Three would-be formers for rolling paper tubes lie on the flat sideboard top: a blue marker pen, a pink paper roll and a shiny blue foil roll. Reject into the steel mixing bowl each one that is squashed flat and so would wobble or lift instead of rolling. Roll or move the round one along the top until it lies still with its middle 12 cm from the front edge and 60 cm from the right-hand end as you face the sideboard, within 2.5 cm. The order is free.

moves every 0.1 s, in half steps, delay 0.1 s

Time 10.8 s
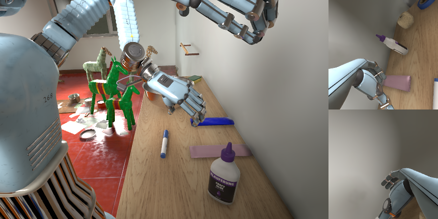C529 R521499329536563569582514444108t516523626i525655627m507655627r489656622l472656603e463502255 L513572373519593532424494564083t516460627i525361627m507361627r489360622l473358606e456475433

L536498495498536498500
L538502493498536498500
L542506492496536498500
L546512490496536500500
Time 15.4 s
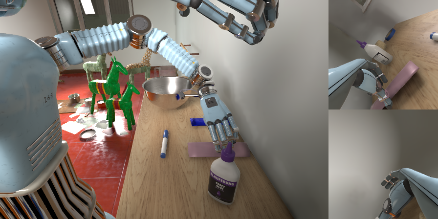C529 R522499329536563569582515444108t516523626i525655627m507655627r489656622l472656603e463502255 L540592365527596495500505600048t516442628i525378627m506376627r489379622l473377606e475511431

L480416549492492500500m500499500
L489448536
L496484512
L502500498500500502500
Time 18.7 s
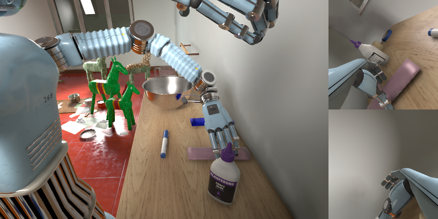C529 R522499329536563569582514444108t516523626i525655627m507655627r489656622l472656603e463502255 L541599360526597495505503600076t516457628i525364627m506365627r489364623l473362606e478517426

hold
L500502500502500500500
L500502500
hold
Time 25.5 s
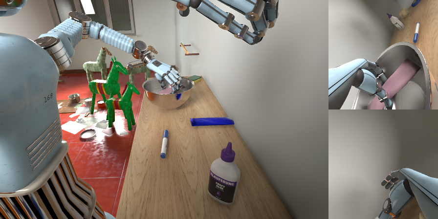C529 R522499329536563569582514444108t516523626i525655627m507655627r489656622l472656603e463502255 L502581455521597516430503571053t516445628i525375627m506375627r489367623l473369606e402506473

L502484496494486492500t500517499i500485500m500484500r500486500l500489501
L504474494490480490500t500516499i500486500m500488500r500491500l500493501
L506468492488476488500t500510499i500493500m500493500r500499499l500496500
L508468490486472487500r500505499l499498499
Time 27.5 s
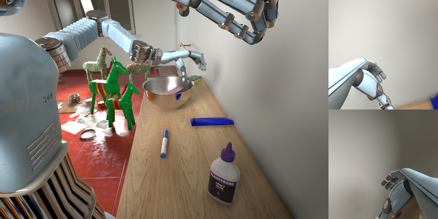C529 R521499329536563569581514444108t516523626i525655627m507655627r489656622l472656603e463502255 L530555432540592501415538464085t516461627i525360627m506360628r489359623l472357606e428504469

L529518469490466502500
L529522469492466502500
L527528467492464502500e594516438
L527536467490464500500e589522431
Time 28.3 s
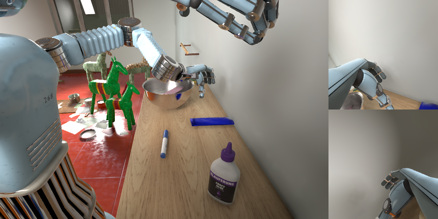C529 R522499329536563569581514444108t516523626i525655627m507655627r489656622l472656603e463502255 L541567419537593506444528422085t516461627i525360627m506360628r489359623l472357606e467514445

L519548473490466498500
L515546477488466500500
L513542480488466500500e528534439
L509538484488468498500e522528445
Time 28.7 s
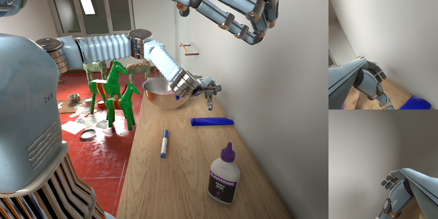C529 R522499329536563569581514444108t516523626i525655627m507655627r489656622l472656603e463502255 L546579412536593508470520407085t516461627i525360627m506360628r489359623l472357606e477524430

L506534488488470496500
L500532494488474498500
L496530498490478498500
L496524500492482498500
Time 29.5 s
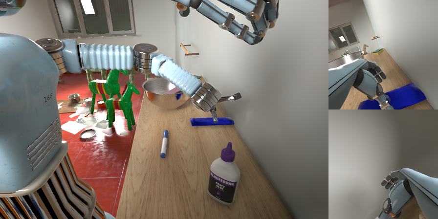C529 R522499329536563569582514444108t516523626i525655627m507655627r489656622l472656603e463502255 L547592409536593507504506400085t516461627i525360627m506360628r489359623l472357606e481534417

hold
hold
L502512500t500495501i500505500m500505500r500505500l500505500
L502526500
L500532500t500496500i500504500m500505500
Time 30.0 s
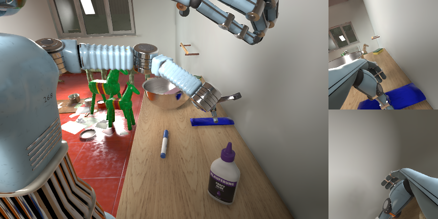C529 R521499329536563569582514444108t516523626i525655627m507655627r489656622l472656603e463502255 L547593409536593507503506400083t516461627i525361627m506361628r489361623l472358606e481535417

L498528502t500499500i500501500m500500499
L500522500500502500500t500501500m500500499
L500516500t500499500i500501500m500501500
L498508500t500499500
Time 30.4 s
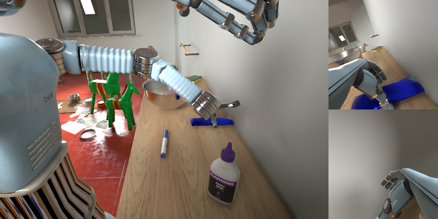C529 R522499329536563569581514444108t516523626i525655627m507655627r489656622l472656603e463502255 L547599409536593507503506400076t516457628i525365627m506364627r489364623l472362606e480539416

hold
hold
Lt500495500i500505500m500505500r499506500l500506500
Lr499510500
Lt500495500i500505500m500505500r500505500l500505500
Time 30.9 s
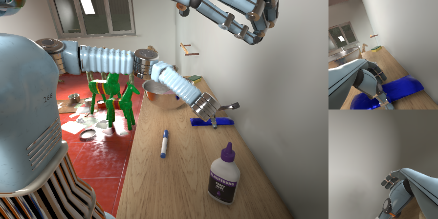C529 R521499329536563569582514444108t516523626i525655627m507655627r489656622l472656603e463502255 L547600409536593507502507400074t517456628i525366627m506366627r489364622l472362606e480539416

L500502500t499495500i500505500m500505500r500506501l500505500
Lt499500500i500501500m501500500
Lt500498500i500501500m500501500r500506501l500504500
Lt500496500i500502500
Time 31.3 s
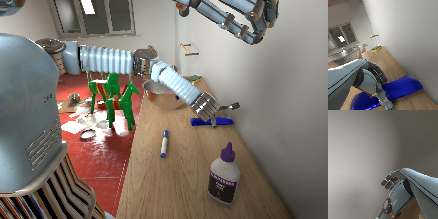C529 R521499329536563569582514444108t516523626i525655627m507655627r489656622l472656603e463502255 L547600409535593507503507400061t516450628i525372627m506372627r489371622l472371606e480539416

Lt500494500i500503500m500502500
Lr500501500
Lt500495500i500504500m500504500
L500504500t500495500i500505500
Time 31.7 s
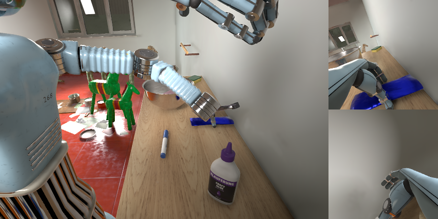C529 R521499329536563569582514444108t516523626i525655627m507655627r489656622l472656603e463502255 L547600409536593507502507400059t516448628i525373627m507372627r489373622l472373606e480539416

Ll500501501
Lr500502500
L498502500
L490484498500502500500
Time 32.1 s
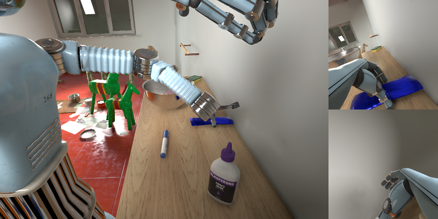C529 R521499329536563569582514444108t516523626i525655627m507655627r489656622l472656603e463502255 L547600409536593507503507400057t517447628i525374627m507373627r489373622l472373606e480539416

L480462493500504500500i500503500e499472520
L474434489500508500500i500503500m500503500l500499500e497454530
L470414489502512500500i500502500e495448534
L472402491502514500500t499498500i500501500m500502500e491440538
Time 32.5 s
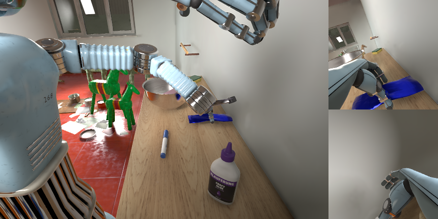C529 R522499329536563569582514444108t516523626i525655627m507655627r489656622l472656603e463502255 L544592408536593506499507400054t517446628i525376627m506375627r489374622l472373607e480534420

L476396497502518500500t499499500e487420538
L478396511502524500500l500499499e476398543
L473402529502528502500t500499500i500499500e458390558
L464420555502530502500t500499500e437416584
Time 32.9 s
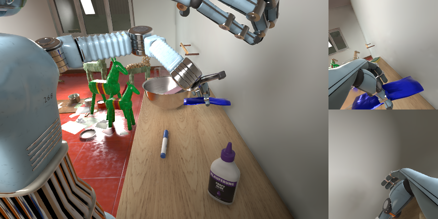C529 R522499329536563569582515444108t516523626i525655627m507655627r489656622l472656603e463502255 L539573407537593503487508401054t516446628i525377627m506375627r489374622l472373607e477517429

L457440574500532502500e412446607
L449462586498530502500i500501500m500501500l500501500e396464608
L445474588498528500500
L441484588500526500500
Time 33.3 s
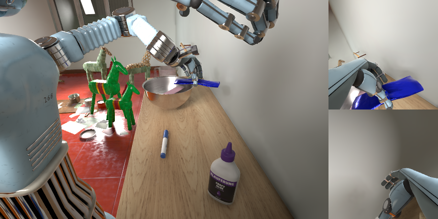C529 R522499329536563569582515444108t516523626i525655627m507655627r489656622l472656603e463502255 L529557422536593493461508408055t516447628i525376627m506375627r489374622l472372606e458503451

L439492588500526502500t500499500
L437500588498528502500
L433508586498530502500
L435520576500532500500
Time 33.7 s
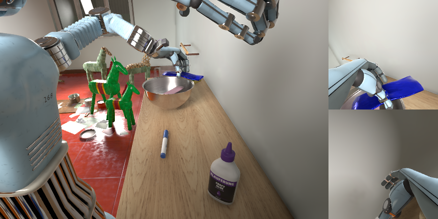C529 R522499329536563569582515444108t516523626i525655627m507655627r489656622l472656603e463502255 L516555440533593485442507419055t516447628i525376627m506375627r489374622l472373606e426502469

L444534562500534500500
L460554545498532500500
L475568527498528500500
L487570514500520500500
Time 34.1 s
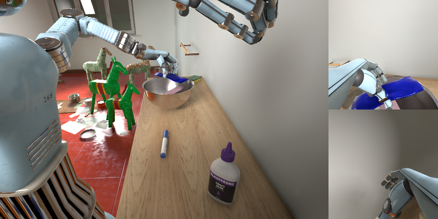C529 R521499329536563569582514444108t516523626i525655627m507655627r489656622l472656603e463502255 L504563453528593477423507436055t516447628i525376627m506375627r489374622l472373606e396502471

R500500500 L496562506500514500500
L500550502500510502500
L502536502500506502500
L502518500
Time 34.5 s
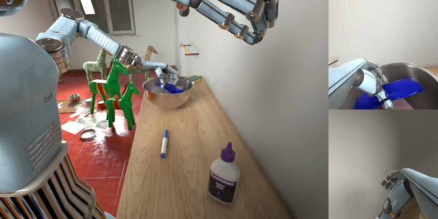C529 R521499329536563569581514444108t516523626i525655627m507655627r489656622l472656603e463502255 L502576455524593473415507447055t516447628i525376627m506375627r489374622l472373606e396502471

L500504500
hold
hold
hold
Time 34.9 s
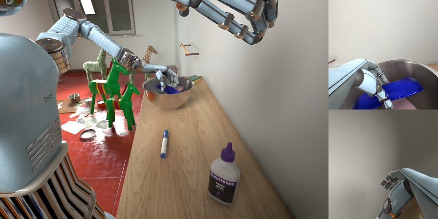C529 R521499329536563569582514444108t516523626i525655627m507655627r489656622l472656603e463502255 L502579455523593473415506448055t516447628i525376627m506375627r489374622l472373606e397502471

hold
Li499500500m500501500
L500498500t500501500i500500501m500501500
L500496500t500502500i500498500m500498500r500498500l500498500
L500494500t500504500i500496500m500495500r500495500l500495500
L498478500500500498500t500511500i500488500m500489500r500489500l500489500
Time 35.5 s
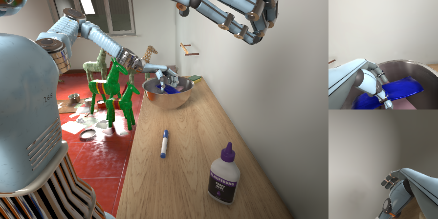C529 R521499329536563569582514444108t516523626i525655627m507655627r489656622l472656603e463502255 L502578455523593473415506448057t516448628i525375628m506374628r489373622l472372606e397502471

L498458500500500496500t500515499i500484499m500486499r500488500l500488500
L498436500502498494500t500511499i500490499m500492499r500492500
L498420498504496494500t500504500i500497500m500497500e464496493
L498418498504496494500t500499500i500501500m500501500l500499500
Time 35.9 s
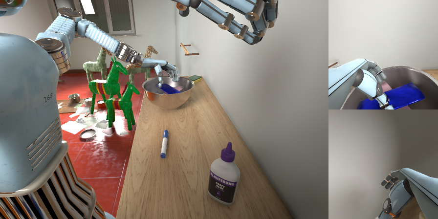C529 R521499329536563569582514444108t516523626i525655627m507655627r489656622l472656603e463502255 L502570455526593474416509447085t516462627i525360627m507360627r489361622l472359606e393501470

L498426498504498494500
L498438500502498494500i500501500
L500452500
L500474500502500498500
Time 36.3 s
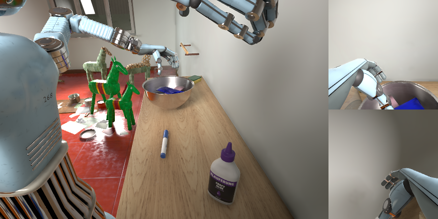C529 R521499329536563569582514444108t516523626i525655627m507655627r489656622l472656603e463502255 L502553455531592477417514445084t516461627i525361627m507361627r489360622l472358606e386500469

L500492500
hold
hold
hold
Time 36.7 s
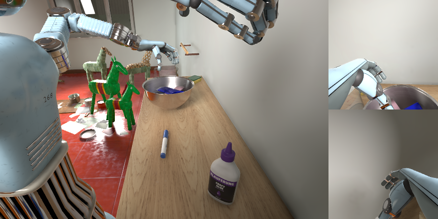C529 R521499329536563569582514444108t516523626i525655627m507655627r489656622l472656603e463502255 L502550455531592478418515445083t516461627i525361627m507361627r489360622l472358606e385500468

hold
hold
hold
hold
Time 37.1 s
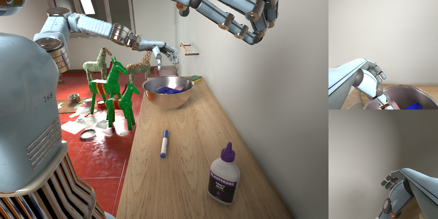C529 R521499329536563569582514444108t516523626i525655627m507655627r489656622l472656603e463502255 L502550455531592478418515445083t516461627i525361627m507361627r489360622l472358606e385500468

hold
hold
hold
hold
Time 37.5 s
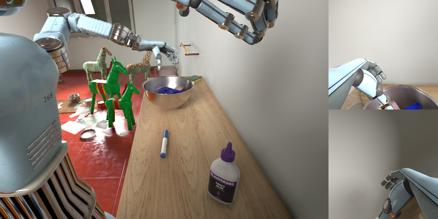C529 R521499329536563569582514444108t516523626i525655627m507655627r489656622l472656603e463502255 L502550455531592478418515445083t516461627i525361627m507361627r489360622l472358606e385500468

done
